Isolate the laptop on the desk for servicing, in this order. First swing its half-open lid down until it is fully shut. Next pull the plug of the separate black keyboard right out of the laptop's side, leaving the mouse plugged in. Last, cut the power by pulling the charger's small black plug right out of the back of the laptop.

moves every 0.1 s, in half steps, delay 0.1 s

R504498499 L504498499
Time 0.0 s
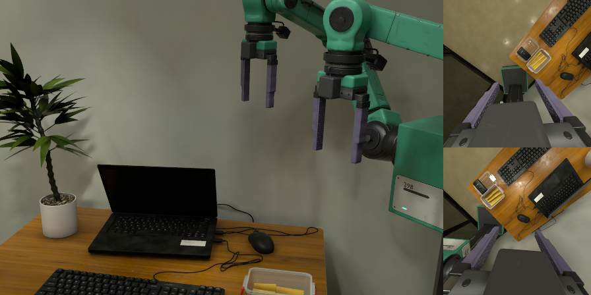C518 R518566531500600500443500582080e579536561 L549573456500600500442500581080e617535435

R488514518504506501500e484512511
R462536550508518500500e466530526
R446552569510524499500e463532523
R441558572513526501500 L501500502
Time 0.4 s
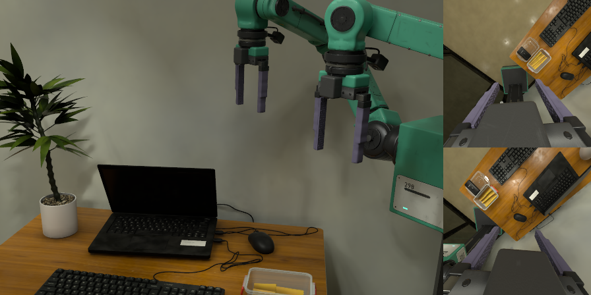C518 R513571538501600504450497586080e575539564 L549573455500600500442500581080e617535435

R443558571515526502500
R444554569516526504500
R445552571516526506500
R443554573514526507500
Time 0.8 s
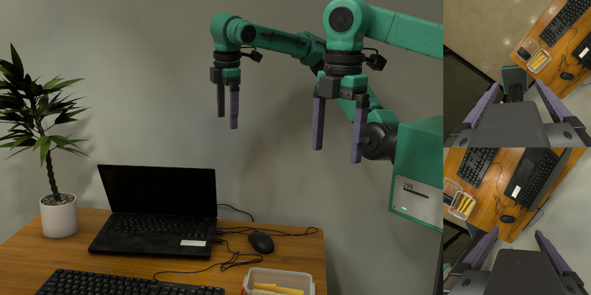C518 R499584553502599514468488594080e569543565 L549573456500600500442500581080e617535435

R441556574514526507500e461516486
R441556572516524506500
R441554572516524506500
R443554571515526508500
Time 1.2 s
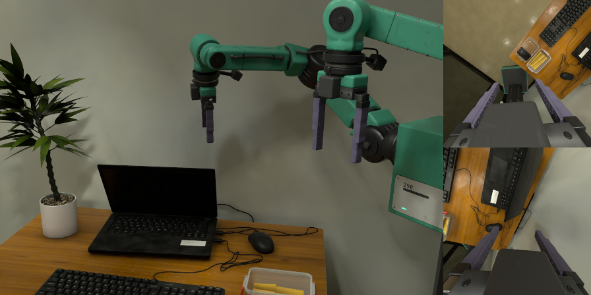C518 R486597569503597523486477596080e560548563 L549573456500600500442500581080e617536435

R441552572515524510500
R441552572515524510500
R458540553512518507500
R482516524
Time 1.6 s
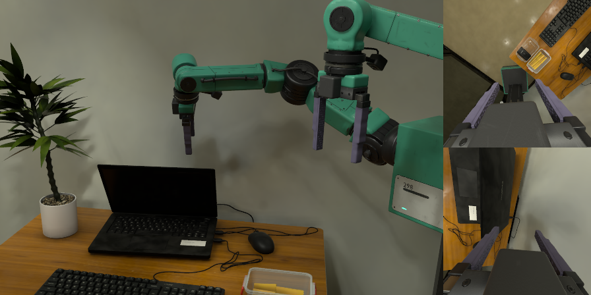C518 R474609585504595532505467594080e547557557 L549573456500600500442500581080e617535435

R497498505
R504494499501500504500
hold
hold
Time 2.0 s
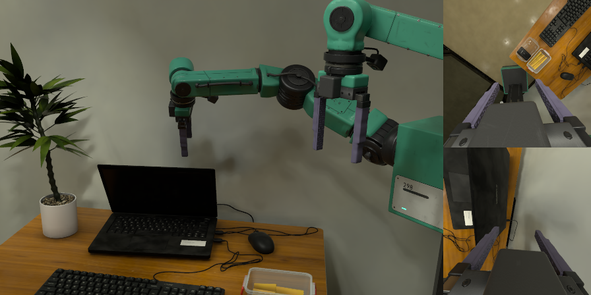C518 R473610586503594534507466594080e545559555 L549573456500600500442500581080e617535435

R504520491
R506554476
R506568455496500501500
R503562435490500501500
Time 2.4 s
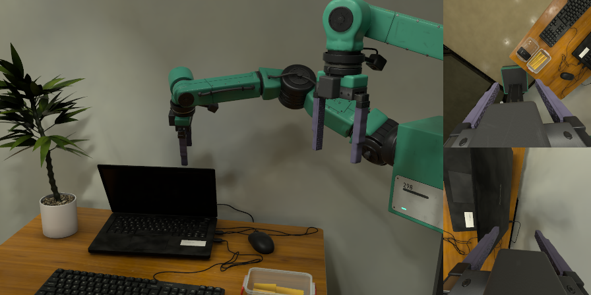C518 R473618583503594534507466594080e546559557 L549573456501600500442500581080e617536435

R499558428484500502500
R500564430482500501500
R500570438480500501500
R499574444480498501500
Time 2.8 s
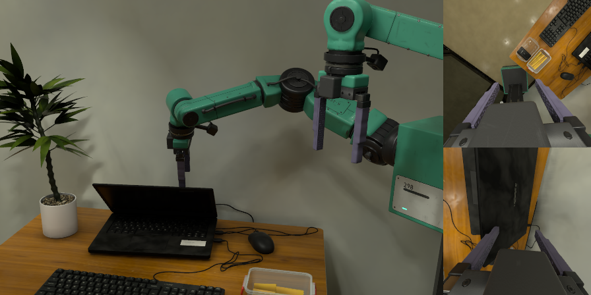C518 R472632568502597523508477597080e545562558 L549573456500600500442500581080e617535435

R500578452480498501500
R499580459480500503500e486526495
R501582466482500503500
R501582475482500503500
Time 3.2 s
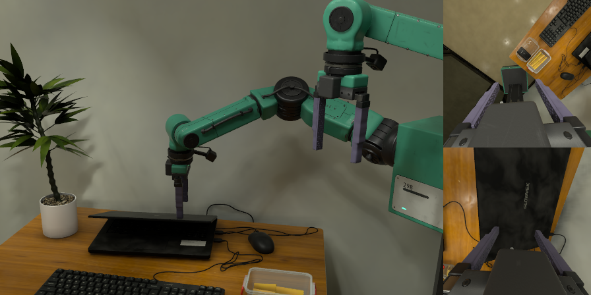C518 R471650558501600509508491599080e543567558 L549573456500600500442500581080e617535435

R502574483486500502500
R502558491492500500500
R503540495496500501500
R503524497
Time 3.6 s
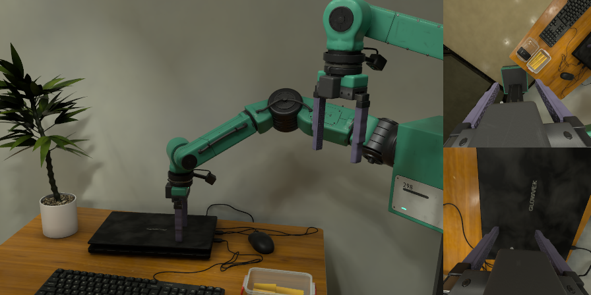C518 R471665555501600500508500600080e540575556 L549573456500600500442500581080e617535435

R502512499
hold
hold
hold
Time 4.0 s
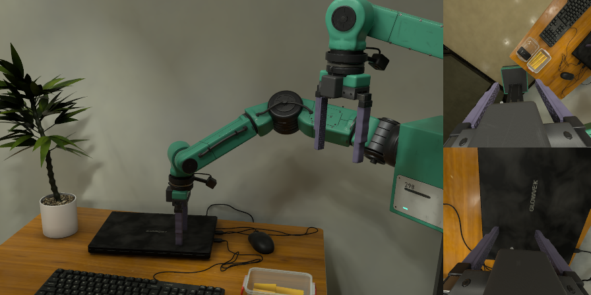C518 R471666554500600500508500600080e539576555 L549573456500600500442500581080e617535435

hold
hold
Re495498491
hold
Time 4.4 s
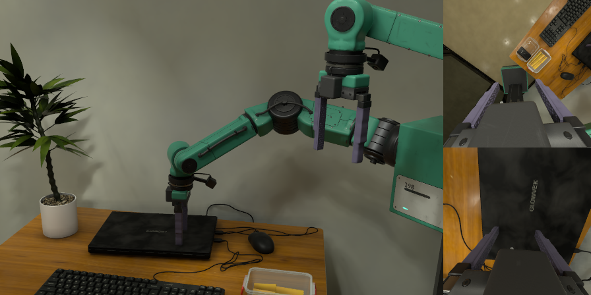C518 R471666554500600500508500600080e539576555 L549573456500600500442500581080e616536435

hold
hold
R517480502500500500493e516478521
R536458503500498500473e533454539
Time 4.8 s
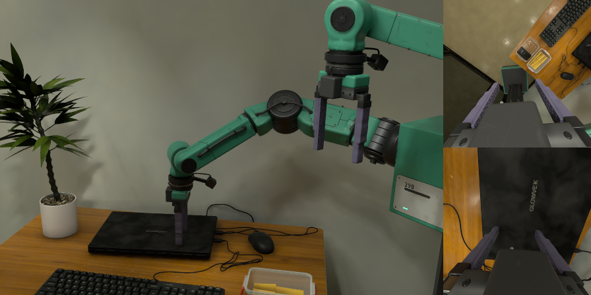C518 R471666554500600500508500600080e539576554 L549573456500600500442500581080e616535435

R559460503e546444546
R582476505500500500469e550442540
R595488505e549438526
R597492507e548434510
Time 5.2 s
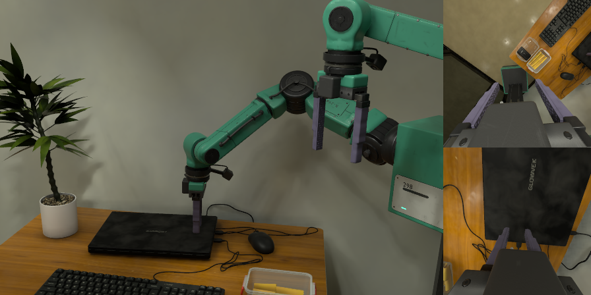C518 R484660555499600500507500600034e548564563 L549573456501600500442500581080e617535435

R571494508
R533496506
hold
hold
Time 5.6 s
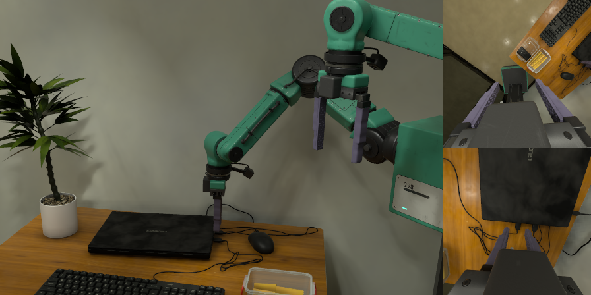C518 R496659556499600500508500600034e555554564 L549573456501600500442500581080e617535435

hold
hold
R506496498
R506496498
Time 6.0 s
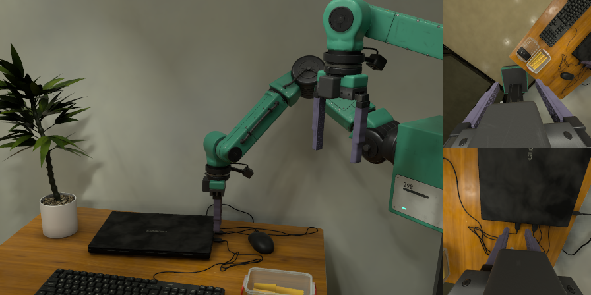C518 R496659556500600500508500600034e555554564 L549573456500600500442500582080e617535435

R506496500
hold
hold
R504522501
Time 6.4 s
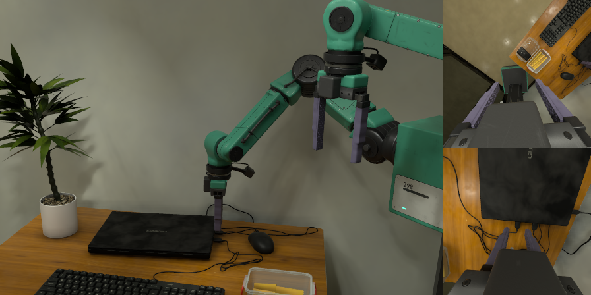C518 R496659556500600500508500600034e555554564 L549573456500600500442500581080e617535435

R507544502
R505548503
R502538501
R500522500
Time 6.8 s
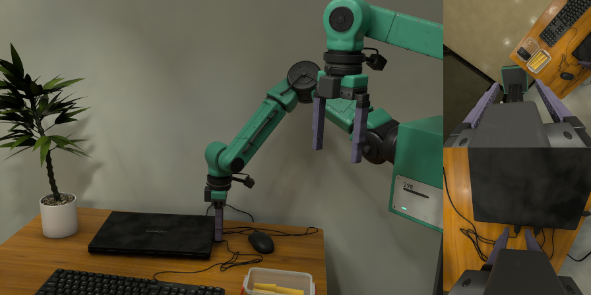C518 R497668557500600500508500600034e553558565 L549573456500600500442500581080e617535435

R500508500
R502502499
hold
R502498499
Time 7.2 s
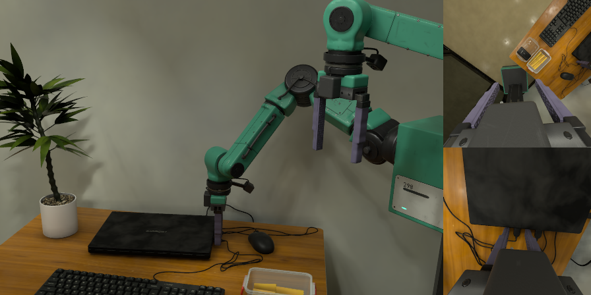C518 R497670557500600500508500600034e552560565 L549573456500600500442500581080e617535435

R502498499500500500466
hold
hold
hold
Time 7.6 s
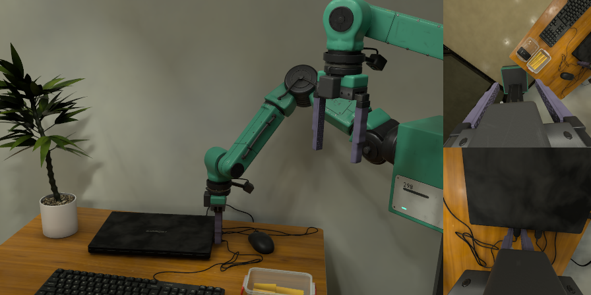C518 R496670557500600500508500600015e552560565 L549573456500600500442500581080e617535435

hold
hold
R501502498499500490500
R502506499499500480500
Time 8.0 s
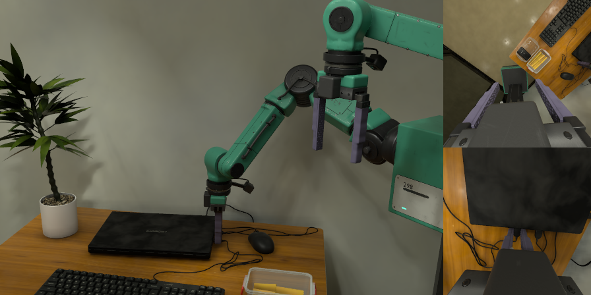C518 R496670557501600500507500600014e552560565 L549573456500600500442500581080e617535435

R506510498497500480500
R512512499498500484500
R518512499
R526512497499500496500
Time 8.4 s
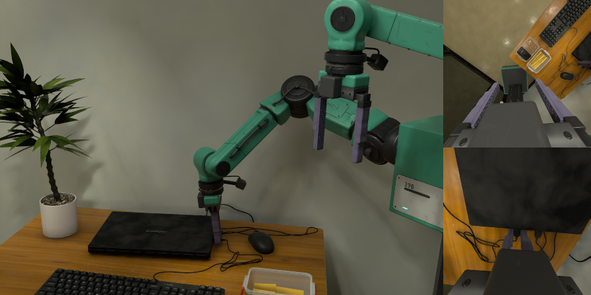C518 R497670557513599499508500600015e549568567 L549573456500600500442500581080e617535435

R536510496500498508500
R546508496500500516500
R539506498501502512500
R513498501
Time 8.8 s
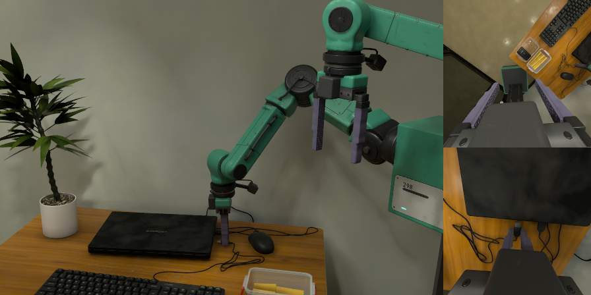C518 R503672556504600500508500600014e552560566 L549573456501600500442500581080e617535435

hold
hold
R502498499
hold
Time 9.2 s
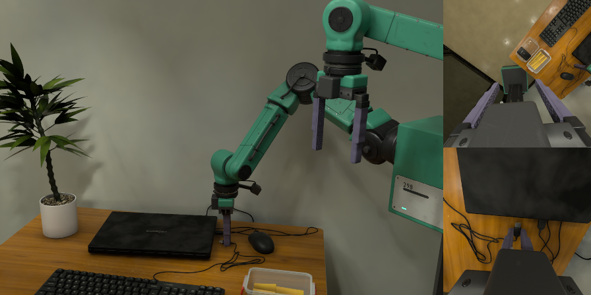C518 R503672556504600500508500600014e553559565 L549573456501600500442500581080e617535435

R504496499498500501514
hold
hold
hold
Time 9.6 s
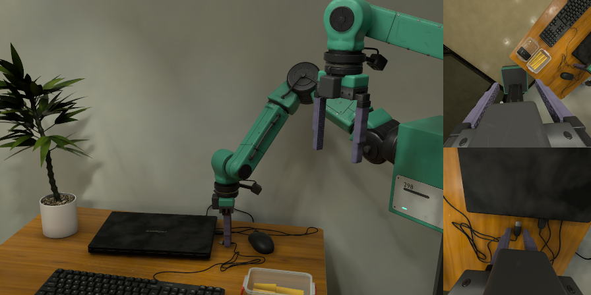C518 R503672556504600499508501600028e553559566 L549573456500600500442500581080e617535435

R500478500501500502500
R501446502501500504500e518462489
R499432511504512505500
R490442525507534504500
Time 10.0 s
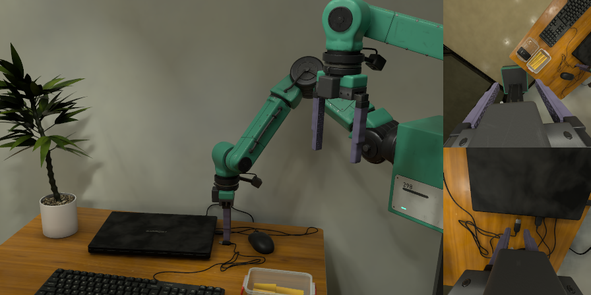C518 R502665557501600500509500600028e555555565 L549573456501600500442500581080e617535435

R484464540511550503500
R481486545511558501500
R480496547511560503500
R482500546512558505500e478506479
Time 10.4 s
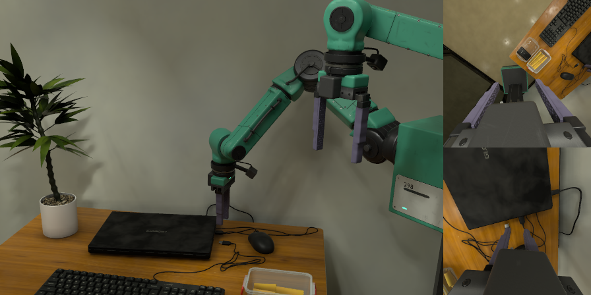C518 R499658565501600507546494589028e556550562 L549573456500600500442500581080e617535435

R482498546512558507500e475508478
R482496546512558507500e476512482
R482498546513558509500e477516483
R482500546513558509500e477518483
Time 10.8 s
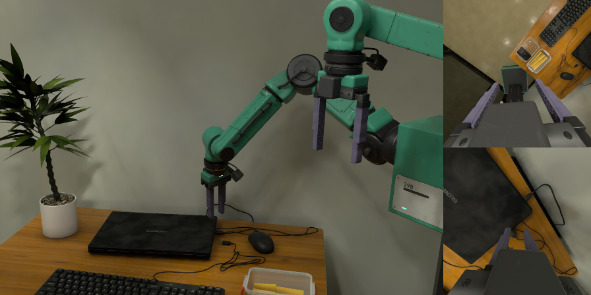C518 R494658575501599516580490559028e551552558 L549573456500600500442500581080e617535435

R482498546511558511500e477518483
R481498545512558513500
R482498546512558515500
R482498546512556515500
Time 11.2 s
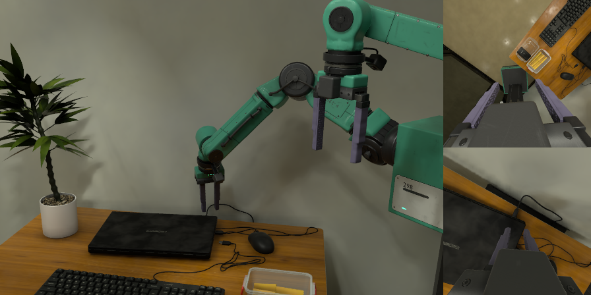C518 R489659586502597524598494518028e547556554 L549573456500600500442500581080e617535435

R487496535509542512500e487524506
R494496516506520507500e496512507
R501498504
hold
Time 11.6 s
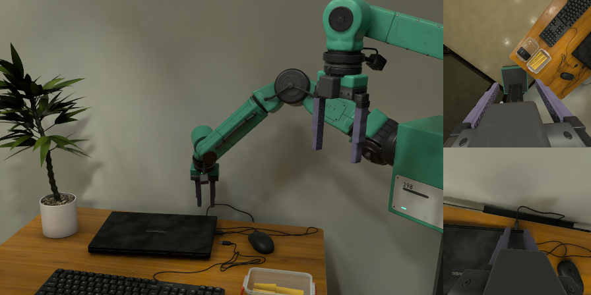C518 R487659592502596529600500492028e544560555 L549573456500600500442500581080e617535435

hold
R502522508500500500500
R503548518
R503550518
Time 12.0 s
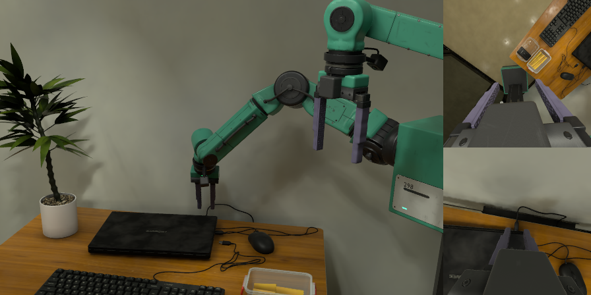C518 R487662593502596529600500492028e544561555 L549573455500600500442500581080e617535435

R501538512
R503520503
R503508495
hold
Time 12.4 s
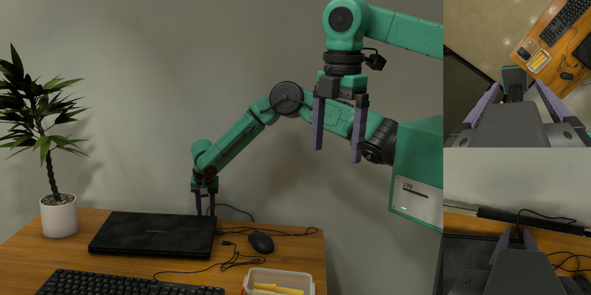C518 R487670595502596529600500492028e542568557 L549573456500600500442500581080e617535435

hold
hold
R504498499500500500472
R504498499
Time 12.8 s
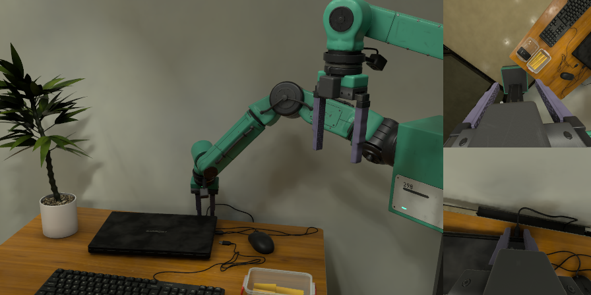C518 R486670595502596529600500492028e542568557 L549573456500600500442500581080e617535435

hold
hold
hold
hold
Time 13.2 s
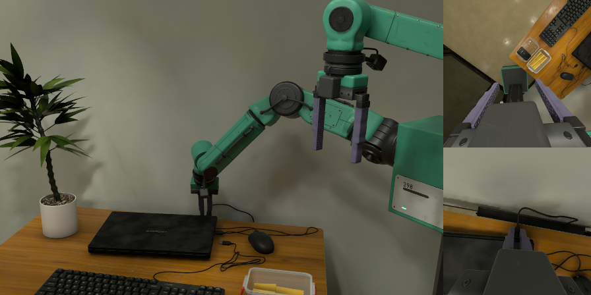C518 R486670595502596529600500492011e542568557 L549573456501600500442500581080e617535435

R504502501515500500500
R504508501529500498500
R503512503528500497500
R504516507520500497500e487518481
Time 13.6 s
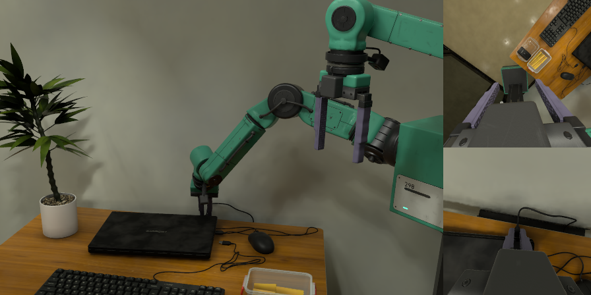C518 R486670595502591542600501493011e539568551 L550573455500600500442500581080e617535435

R505518511514500498500e494514493
R506520515510500497500e495516495
R505520517508502498500e496518501
R506520521508502498500e497518505
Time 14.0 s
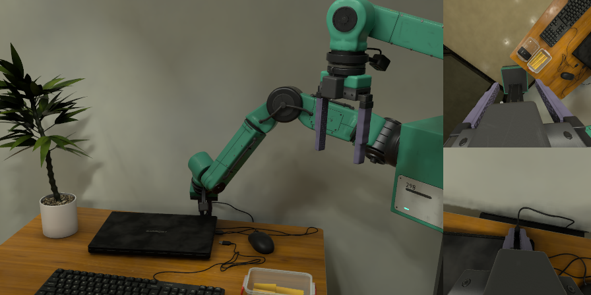C518 R486670595503586551600501493011e538569548 L550573455500600500442500581080e616535435

hold
hold
hold
hold
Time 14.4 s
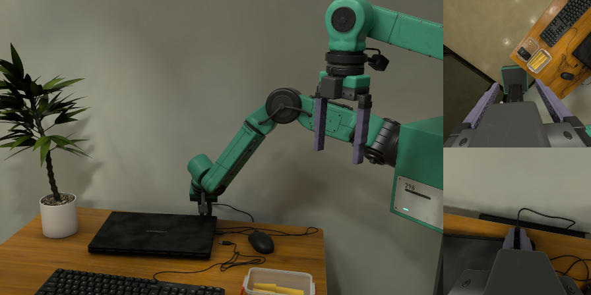C518 R486671596503585552600501492011e538570549 L549573455500600500442500581080e616536436

R507514517510500497500e495514497
R505514519518500497500e494518493
R507514517518500497500e491520490
R506512513516500498500e493518489
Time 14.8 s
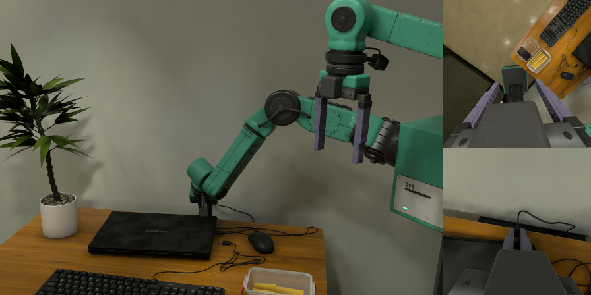C518 R487671597504581558600500493011e537571548 L549573455500600500442500582080e617535435

R503506510510500499500e496512495
hold
hold
hold
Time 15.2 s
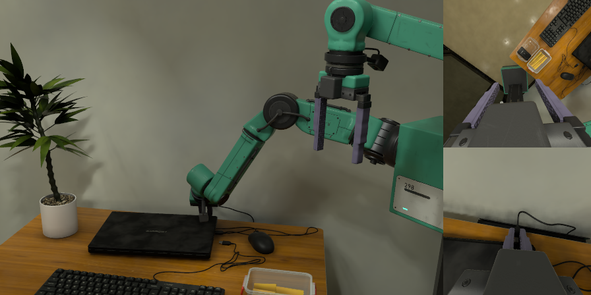C518 R487671598505577563600500493011e536573547 L549573455500600500442500581080e617536435

R503498512494502502500
R508490514488502501500
R532488504488500501500
R562490493492500500500
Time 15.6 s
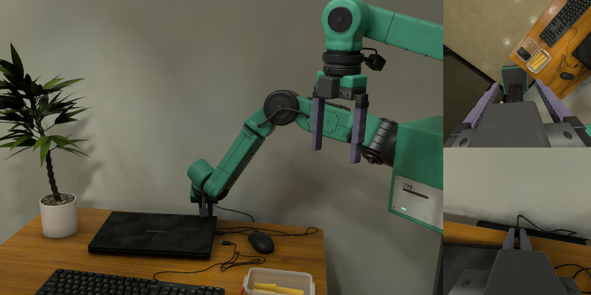C518 R488671600505581558600500492011e538571550 L548573456501600500442500582080e617536435

R577490487494500500500
R574492484496502499500
R555498473496502499500e515470500
R535504460496502499500e514482513
